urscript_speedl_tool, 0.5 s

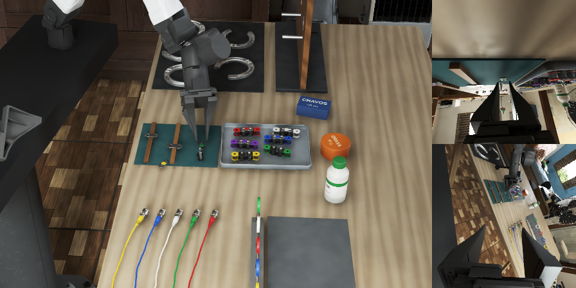R -362 809 1118, 78 52 35, 63 -61 -49, 75. L -34 981 1307, 12 66 -74, 99 -1 15, 21. Camera 1004, 0 61 79, 100 0 0

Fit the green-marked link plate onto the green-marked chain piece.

speedl(in_tool([0.000, 0.000, 0.000, 0.00, 0.00, 0.00]), a=5) # right
rq_move(0) # right
speedl(in_tool([0.010, -0.001, 0.007, 0.00, -0.01, 0.00]), a=5) # left
rq_move(184) # left
